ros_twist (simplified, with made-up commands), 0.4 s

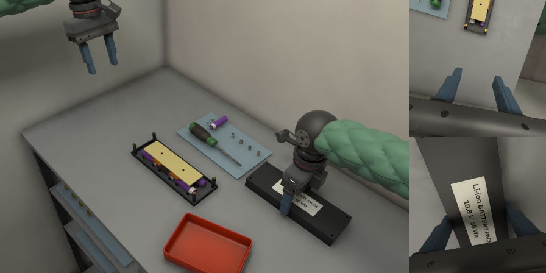R 779 -398 24, 0 0 -100, 81 -59 0, 83. L 945 107 228, -11 -16 -98, -81 59 -1, 52. Base. Camera 208 -237 698, 74 8 -67, 14 -99 4

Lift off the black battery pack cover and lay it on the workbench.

right_twist: {linear: {x: 0.000, y: 0.001, z: 0.001}, angular: {x: 0.00, y: 0.00, z: 0.00}}
right_gripper: {position: 0.098}
left_twist: {linear: {x: 0.000, y: 0.000, z: 0.000}, angular: {x: 0.00, y: 0.00, z: 0.00}}
left_gripper: {position: 0.052}
cmd_vel: {linear: {x: 0.000, y: 0.000}, angular: {z: 0.000}}
